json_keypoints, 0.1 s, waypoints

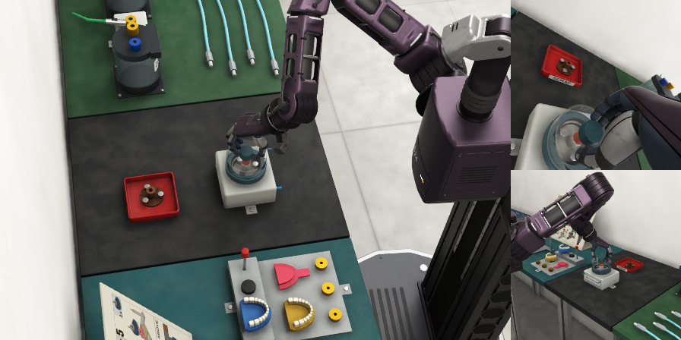R 459 -116 120, -1 0 -100, 91 -42 -1, 39, tips 13 13 104, 18 65 105, 3 64 105, -10 63 102, -23 65 92. Base. Camera 592 980 1566, -8 -58 -81, -100 9 3
{"arm": {"points": [459.7, -115.8, 240.4, 432.0, -103.7, 120.7, 485.2, -128.2, 120.2], "thumb": [13.4, 13.1, 104.1], "index": [17.6, 64.5, 105.0], "middle": [2.7, 64.1, 105.1], "ring": [-10.5, 63.2, 102.0], "little": [-23.4, 64.8, 91.8]}, "base": [0.0, 0.0, 0.000]}

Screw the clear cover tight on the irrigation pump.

{"arm": {"points": [460.2, -118.0, 240.2, 432.9, -127.7, 120.3, 487.5, -108.7, 120.2], "thumb": [12.9, 13.6, 104.7], "index": [17.8, 64.5, 104.9], "middle": [2.8, 64.1, 105.1], "ring": [-10.5, 64.3, 102.0], "little": [-23.4, 65.9, 91.7]}, "base": [0.0, 0.3, 0.000]}
